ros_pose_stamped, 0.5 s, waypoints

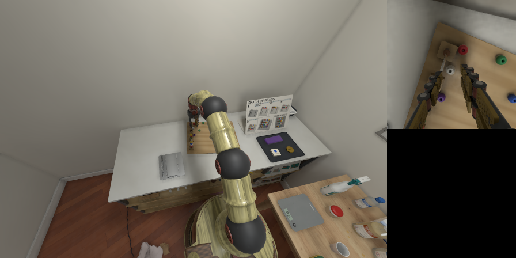R 789 33 883, 0 0 -100, 27 -96 0, 36. Base. Head -11 51. Camera 58 178 1746, 62 -12 -78, -19 -98 0
pose: {position: {x: 0.7892, y: 0.0327, z: 0.8832}, orientation: {x: 0.991, y: 0.134, z: -0.002, w: 0.000}}
gripper: {position: 0.0362}
base: {forward: 0.0000, left: 0.0000, turn_left: 0.000}
head: {pan: -0.191, tilt: 0.882}

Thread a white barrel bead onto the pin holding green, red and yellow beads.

pose: {position: {x: 0.7902, y: 0.0356, z: 0.8519}, orientation: {x: 0.991, y: 0.134, z: 0.001, w: 0.001}}
base: {forward: 0.0002, left: 0.0000, turn_left: 0.000}
